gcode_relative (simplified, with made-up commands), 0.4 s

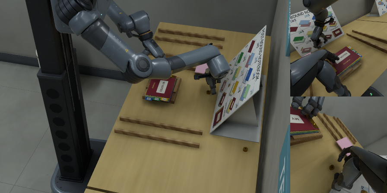R 563 12 35, 9 2 -100, -20 98 0, 22, tips 17 19 108, 26 73 109, 6 44 75, -13 40 66. L 291 37 78, -19 -27 -94, -95 30 10, 96, tips 17 12 122, 29 -105 124, 6 -107 125, -18 -106 121. Base. Camera 552 -1443 1288, -14 73 -67, 98 17 -2

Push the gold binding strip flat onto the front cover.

T1 G91 G1 X0.0 Y0.0 Z0.0 A0.0 B0.0 C0.0 S22.7
T2 G91 G1 X0.1 Y1.1 Z0.2
T2 M100 (ring) 0.1 -1.1 0.5
